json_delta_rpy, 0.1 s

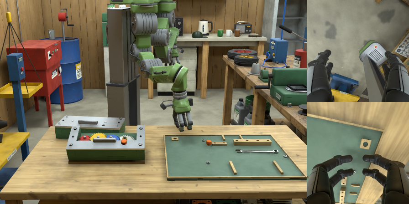R 359 -505 929, 10 6 -99, -49 87 0, 21, tips 18 -19 131, 18 18 131, -18 18 130, -18 -18 131. L 70 467 978, 0 0 -100, 66 -76 0, 126, tips 18 74 147, 18 -74 147, -18 -74 147, -18 74 147. Base. Camera 633 -1850 1498, -28 91 -31, 96 29 0

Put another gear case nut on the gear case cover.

{"right": {"position": {"x": 2.7, "y": 1.7, "z": -0.2}, "rotation": {"roll": 0.0, "pitch": 0.1, "yaw": 3.1}}}
